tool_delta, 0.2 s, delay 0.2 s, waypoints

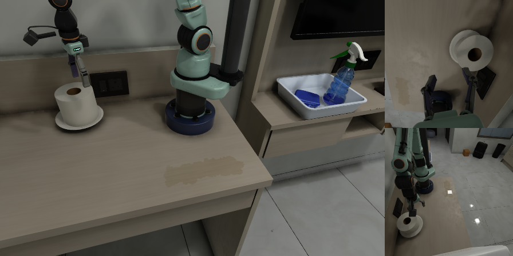R -285 351 624, 0 100 0, -67 -1 74, 58. Camera 546, 4 63 77, 100 -6 0

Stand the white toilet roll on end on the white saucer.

done
